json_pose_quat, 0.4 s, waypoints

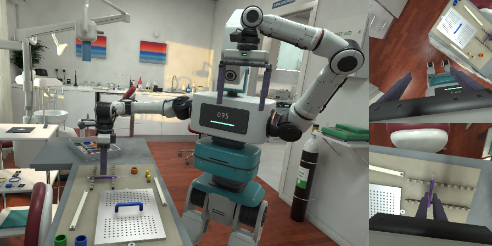R 382 -403 51, 0 0 -100, -71 -71 0, 14. L 287 103 400, 0 0 -100, 0 -100 0, 128. Base. Camera 1075 347 497, -85 -48 -21, -50 86 9
{"right": {"position": [0.382, -0.403, 0.051], "rotation": [0.001, 0.924, -0.381, 0.000], "gripper": 0.014}, "left": {"position": [0.287, 0.103, 0.400], "rotation": [0.000, 1.000, 0.000, 0.000], "gripper": 0.128}, "base": [0.000, 0.000, 0.000]}

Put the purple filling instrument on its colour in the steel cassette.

{"right": {"position": [0.381, -0.402, 0.030]}}
